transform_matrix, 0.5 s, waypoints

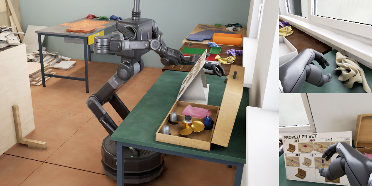R 392 -196 1042, 7 71 -70, 100 -1 9, 30, tips 15 25 124, 23 70 126, 6 69 125, -10 40 66, -22 39 60. L 596 297 839, 73 -16 -67, -36 -92 -16, 22, tips 15 -28 124, 24 -66 126, 6 -65 126, -10 -40 66, -22 -39 60. Base. Camera 944 -2052 1556, -37 86 -36, 91 41 2
right matrix: -0.055 0.996 0.065 0.392 0.704 -0.008 0.710 -0.196 0.708 0.085 -0.701 1.042; gripper: 0.030; thumb: 0.015 0.025 0.124; index: 0.023 0.070 0.126; middle: 0.006 0.069 0.125; ring: -0.010 0.040 0.066; little: -0.022 0.039 0.060
left matrix: 0.586 -0.357 0.727 0.596 -0.358 -0.920 -0.163 0.297 0.727 -0.165 -0.667 0.839; gripper: 0.022; thumb: 0.015 -0.028 0.124; index: 0.024 -0.066 0.126; middle: 0.006 -0.065 0.126; ring: -0.010 -0.040 0.066; little: -0.022 -0.039 0.060
base: 0.000 0.000 0.000

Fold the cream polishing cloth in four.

right matrix: -0.054 0.996 0.065 0.392 0.705 -0.008 0.709 -0.196 0.707 0.084 -0.702 1.042; little: -0.021 0.039 0.060
left matrix: 0.594 -0.332 0.732 0.596 -0.324 -0.932 -0.161 0.295 0.736 -0.141 -0.662 0.837; gripper: 0.021; thumb: 0.015 -0.029 0.124; index: 0.024 -0.065 0.126; middle: 0.006 -0.064 0.125; little: -0.021 -0.039 0.060
